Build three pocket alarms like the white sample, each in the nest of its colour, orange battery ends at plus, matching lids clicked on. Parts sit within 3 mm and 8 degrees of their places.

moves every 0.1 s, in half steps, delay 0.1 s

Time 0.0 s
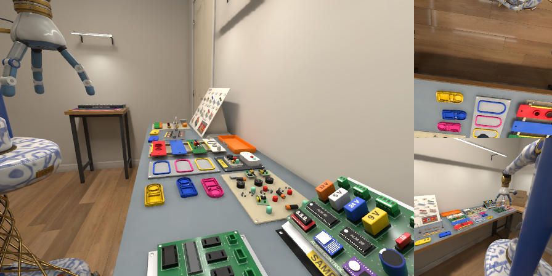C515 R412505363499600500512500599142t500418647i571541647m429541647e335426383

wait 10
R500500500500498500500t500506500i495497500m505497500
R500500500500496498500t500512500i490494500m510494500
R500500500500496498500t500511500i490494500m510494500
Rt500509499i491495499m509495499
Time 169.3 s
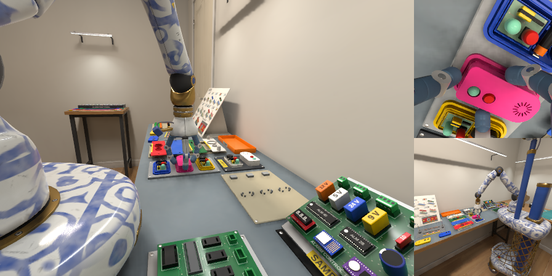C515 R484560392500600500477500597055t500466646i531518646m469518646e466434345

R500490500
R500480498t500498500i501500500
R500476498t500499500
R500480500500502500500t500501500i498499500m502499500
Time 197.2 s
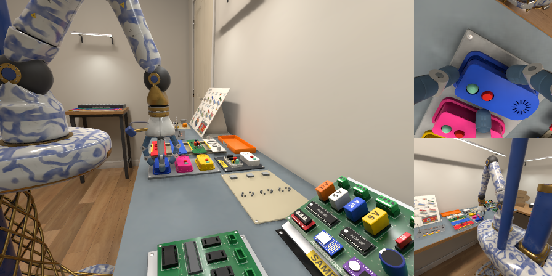C515 R467559389500600500475500597057t500464646i531518646m469519646e429424386

R498478500t500501501i498499500m502498500
R499486504500504500500t500503501i496498500m504497500
R498496508500508500500
R498500508500510500500t500505500i496498500m504498500
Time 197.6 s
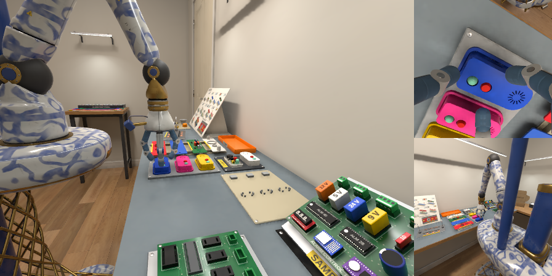C515 R467556390500600500478500598051t500466647i529516646m471516646e426422387

R496500507500512500500t500505500i497498500m504498500
R496500507500514500500t500505500i497498500m504498500
R498500510500516500500t500505500i497498500m504498500
R498500510500516500500t500505500i497498500m504498500
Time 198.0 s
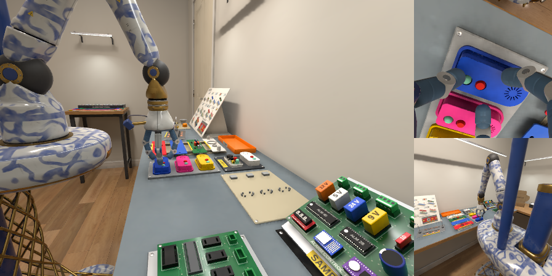C515 R466556392500600500488500599041t500472647i525514646m476514646e425422388

R496498507500514500500t500505500i497498500m504498500
R496498507500514500500t500505500i497498500m504498500
R496500507500516500500t500505500i497498500m504498500
R498500508500514500500t500505500i497498500m504498500
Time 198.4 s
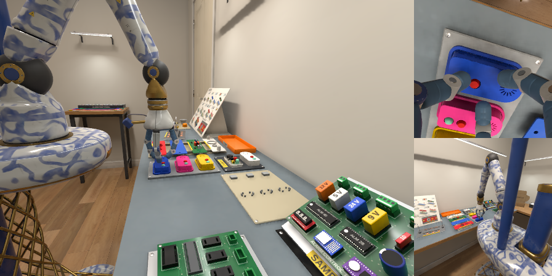C515 R465556393500600500500500600030t500479647i522512646m480512646e425422390

R498500508502512500500t500505500i497498500m504497500
R496500509502510500500t500505500i496498500m504497500
R496500507500510500500t500505500m504497500
Rt500505500i496498500m504498500
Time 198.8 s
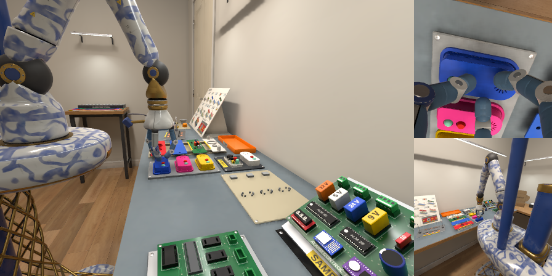C515 R465556395500600500508500600019t500485647i518510646m485509647e424422391

R500500502t500505500i496498500m504498500
Rt500505500m504498500
Rt500505500i496498500m504497500
Rt500505500i496498500m504497500
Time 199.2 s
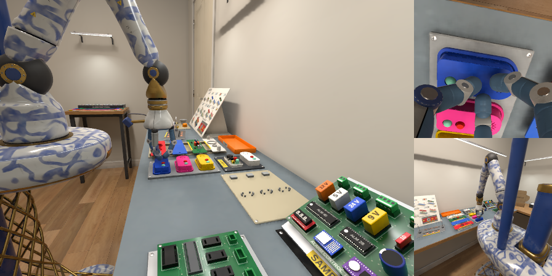C515 R465556396500600500509500600009t500491647i514508646m489506647e424422391

Rt500505500m504497500
Ri496498500m505498500
R500506498i496498500m505497499
R500514498i496498500m505497499
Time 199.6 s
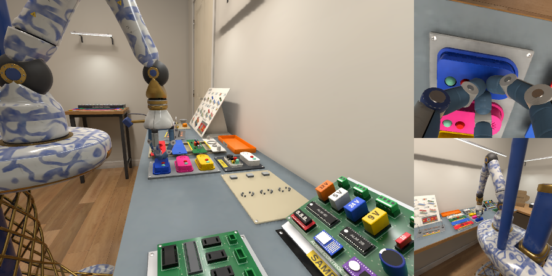C515 R465556395500600500509500600002t500494648i510506647m492505648e425423391

R500518500i496498500
R500518500i495497500
R498524500
R500528500t500514492i484491489m517489488
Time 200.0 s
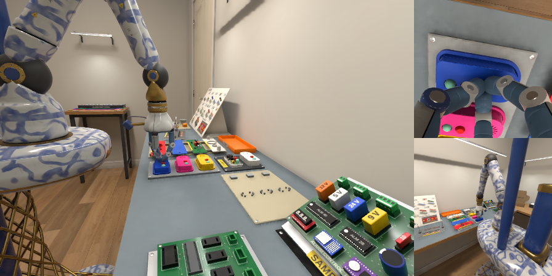C515 R465558395501600500509500600000t500494647i508505647m493504648e426423392

Rt500526482i471483474m531482473
R500526502t500534473i463478460m539477458
R499512504i464478462m538477460
R499498504t500531475m537477460
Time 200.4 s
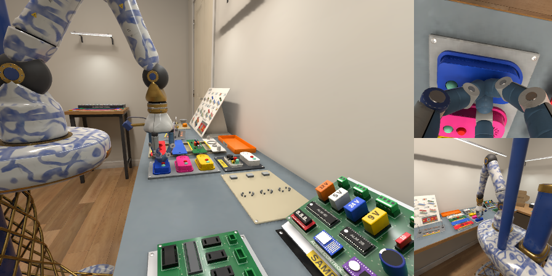C515 R465558395500600500509500600000t500496646i505504646m495504646e427424392

R499490504
R498484502
R498486500
hold
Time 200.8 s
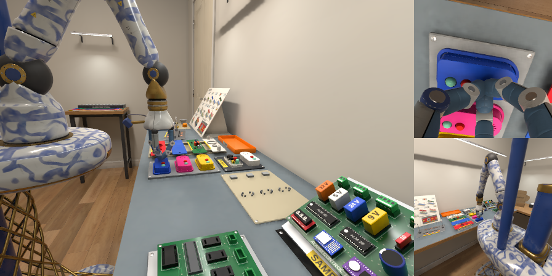C515 R465556395500600500508500600000t500496646i506504646m495505646e424422391

hold
hold
R500486498
R500472500t500529477i467480466m535478464
R500466500t500524483i472484475m529482473
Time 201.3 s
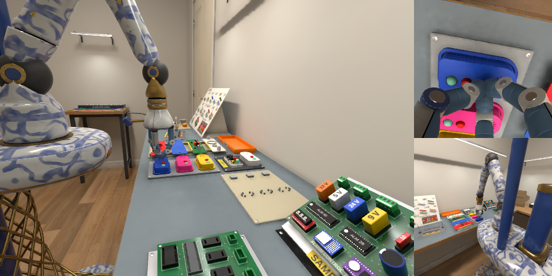C515 R465554395500600500509500600000t500496646i506504646m495505646e422421390

R500466500t500520486i476486479m525484478
R500466500t500509491i486492487m516490486
R498466500t500489498i505503497m495503497
R498466500t500477500i519512501m480512501
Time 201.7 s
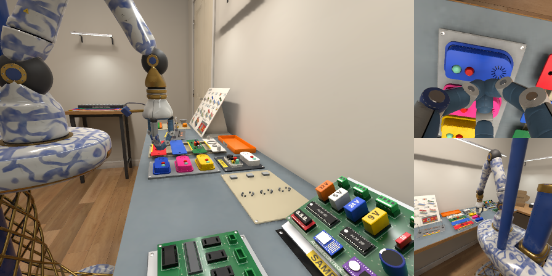C515 R465546395500600500509500600000t500495645i506504645m495504645e415418389

R498464500t500475502i520513503m479513503
R498464500t500483502i515509503m484510503
R496466499t500494501m493503501
R496466499
